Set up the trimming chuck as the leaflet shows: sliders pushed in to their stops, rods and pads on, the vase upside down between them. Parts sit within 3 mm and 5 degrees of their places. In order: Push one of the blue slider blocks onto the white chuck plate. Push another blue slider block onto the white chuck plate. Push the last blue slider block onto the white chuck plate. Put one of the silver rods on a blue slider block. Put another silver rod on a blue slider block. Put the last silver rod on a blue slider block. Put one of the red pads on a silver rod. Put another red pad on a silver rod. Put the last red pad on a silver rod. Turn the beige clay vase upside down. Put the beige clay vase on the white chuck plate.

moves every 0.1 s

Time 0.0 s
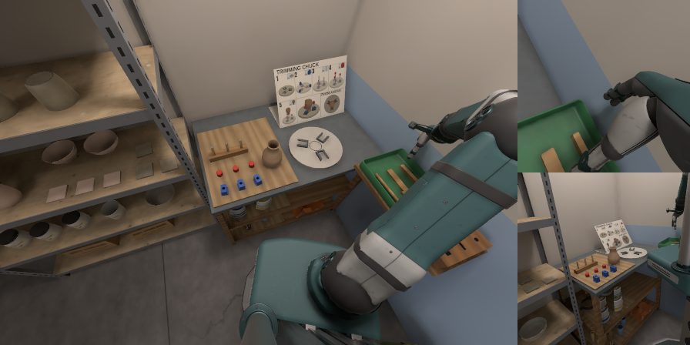C559 R652647370500600500569500572096t515488623i521606624m504606625e583547293

hold
R500497500
R500490500e500491500
R500482500e500482500
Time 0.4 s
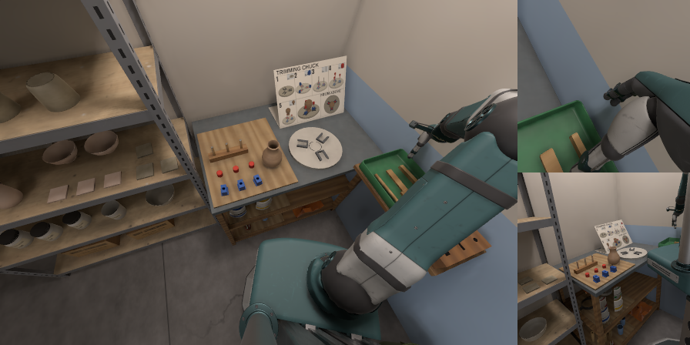C559 R652646370500600500569500572096t515488623i521606624m504606625e583547293

R500475500e500476500
R500474500e499476499
R500475500e499477499
R500481500e501479501
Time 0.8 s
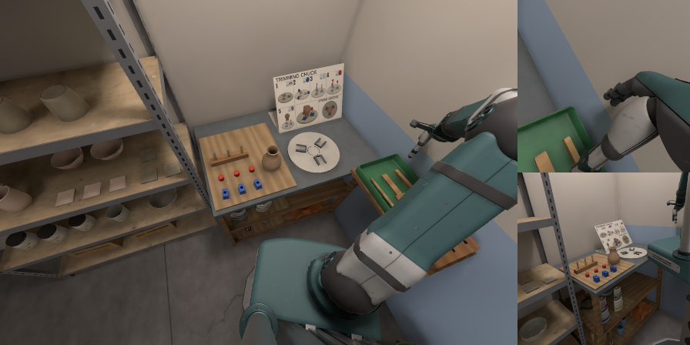C559 R652645370500600500569500572096t515488623i521606624m504606625e582547293

R500489500e502484502
hold
hold
hold
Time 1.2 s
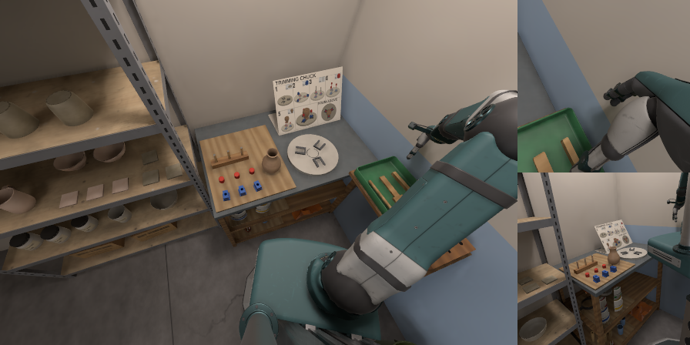C559 R652647370500600500569500572096t515488623i521606624m504606625e583547293

hold
R500499500
Rm500498500
Ri498500500m500481499
Ri496500500m500456485
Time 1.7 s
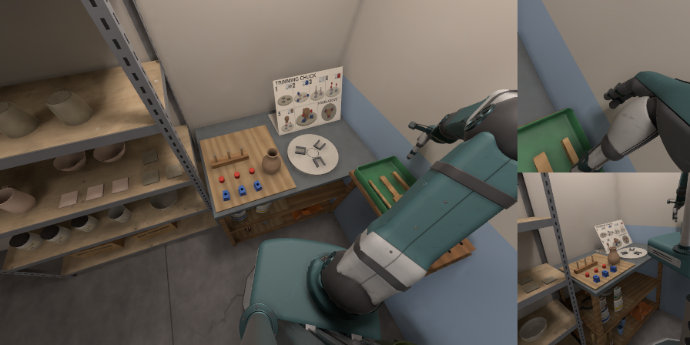C559 R652647370500600500569500572096t515488623i520606624m504593625e583547293

Ri495500500m501445462
Rm502460457
Ri498500500m502483470
hold
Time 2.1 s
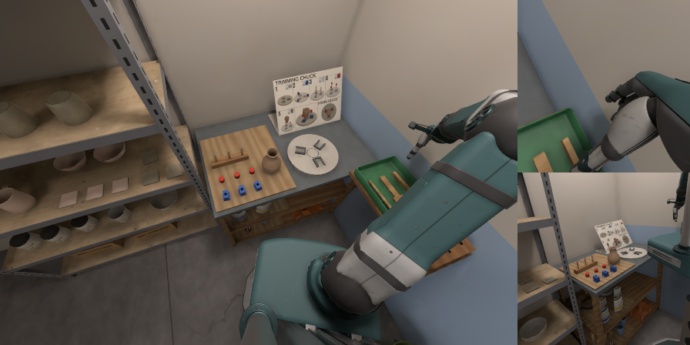C559 R652647370500600500569500572071t515488623i516605624m506544580e583547293

Rm500499494
Rt500501500i500499500m500500495
R490500499500499500500t500512501i500489501
R475500497500497500500t500513501i500487501
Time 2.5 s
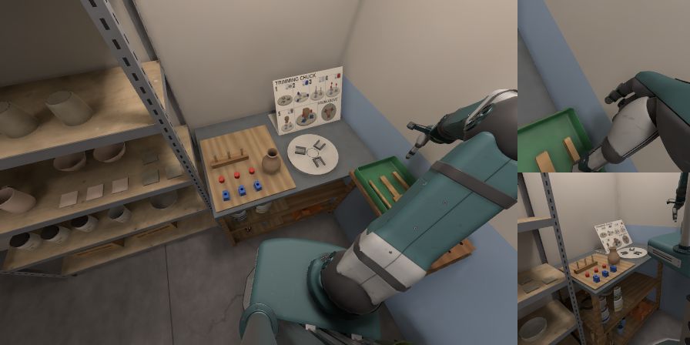C559 R649647370500600500569500573061t515495624i516598625m506544575e582546293

R460500496500493498500t500514501i500485501
R449500496499490497500t500513500i500486500
R442501498499487496500t500513500i500487500
R440502499499485496500t500505500i500496500
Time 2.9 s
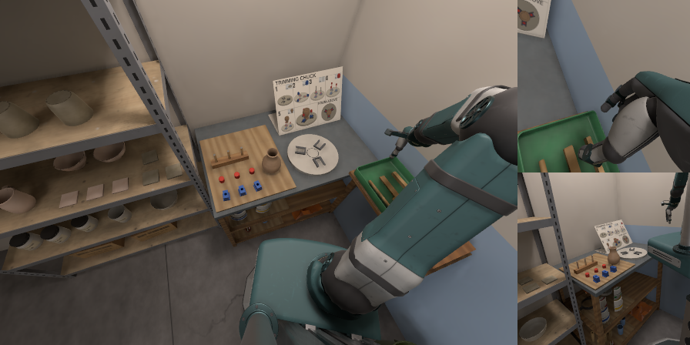C559 R628647368505600500556497583036t515511624i516580625m506544574e573540289

R439503500499484495500t501517498i501485498m500500498
R439504501499483495500t500503500i500498500m500500499
R440505502500482494500i500498500m500500501
R440505503500481494500t499496501i499505501m500500501
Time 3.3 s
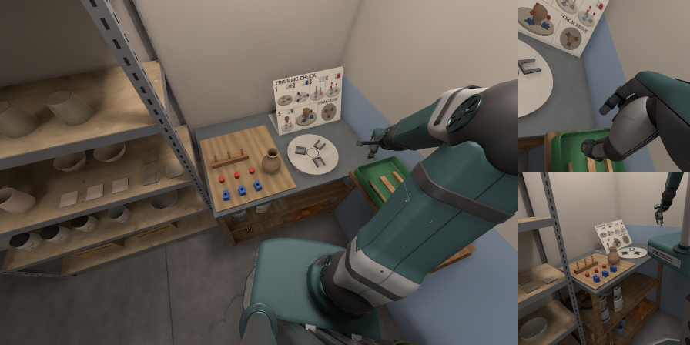C559 R605649368514599502534494594029t515516624i516576625m506544574e563535285

R441505503500481494500
R443505503501481494500
R445506503501481494500i500501500
R446506503501481493500
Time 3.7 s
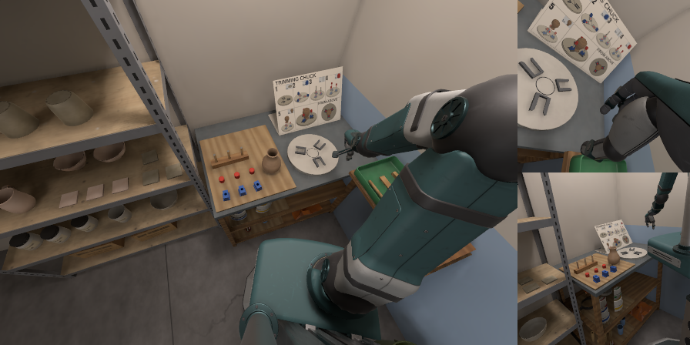C559 R583651369522597507507491599031t515515625i515578626m506544574e556533283

R447507503501481493500
R448507503502481493500
R449507502502481494500
R450507501502481494500
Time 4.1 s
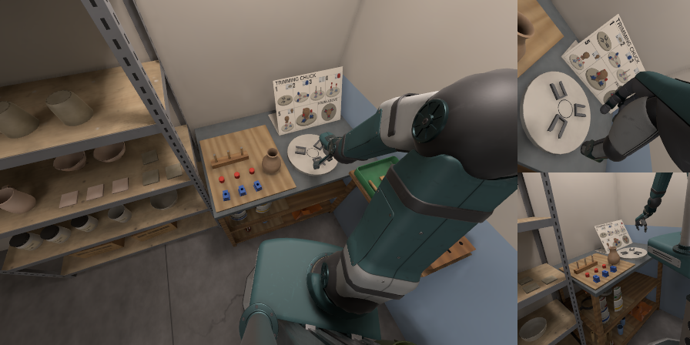C559 R564653369529594517479489597031t515515625i515578626m506544574e551533283

R450508501503481493500
R450509501503481493500
R450509500503481494500
R450509499504481494500
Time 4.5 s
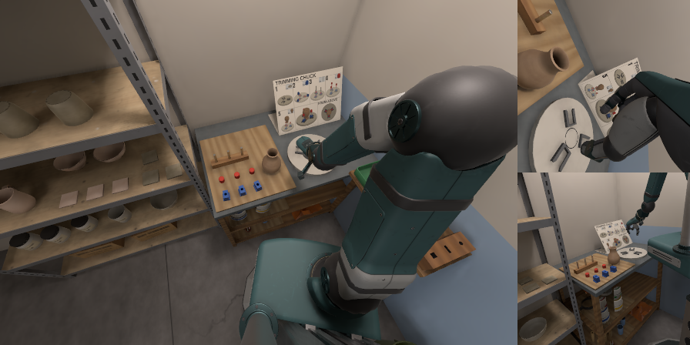C559 R545657370533590529453489588031t515515625i515578626m506544574e546534286

R450510497504481494500
R450511497504481494500
R450511496505481494500
R450511495505481494500
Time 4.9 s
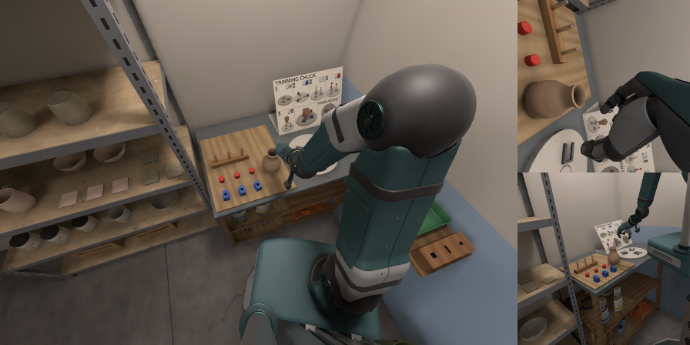C559 R525661368532584543431489571031t515515625i515578626m506544574e540537291

R450512493505481494500
R449513492506481494500
R449514490506481495500
R448514489506482495500
